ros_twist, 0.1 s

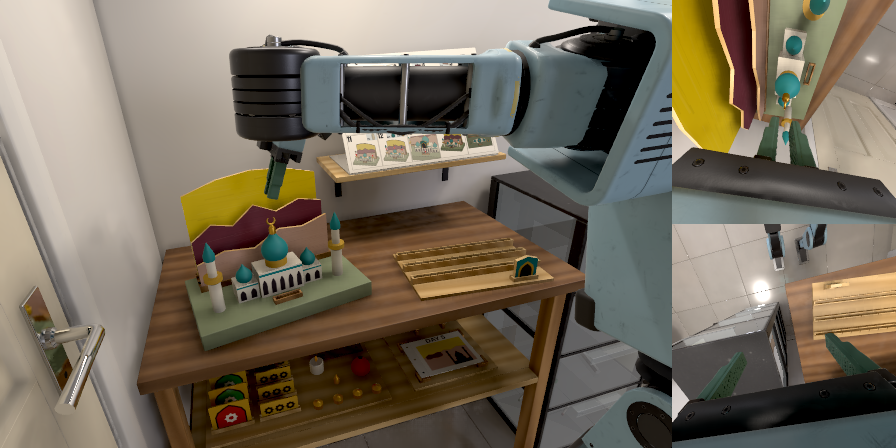R 341 -132 279, 0 0 -100, 0 100 0, 110. L 416 557 253, -3 33 -94, -100 -10 0, 16. Base. Camera -337 633 513, 88 -23 -41, -28 -96 -5

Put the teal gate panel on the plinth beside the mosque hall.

right_twist: {linear: {x: 0.000, y: 0.000, z: 0.000}, angular: {x: 0.00, y: 0.00, z: 0.00}}
right_gripper: {position: 0.110}
left_twist: {linear: {x: -0.039, y: -0.174, z: 0.112}, angular: {x: -0.04, y: 0.02, z: -0.69}}
left_gripper: {position: 0.016}
cmd_vel: {linear: {x: 0.000, y: 0.000}, angular: {z: 0.00}}
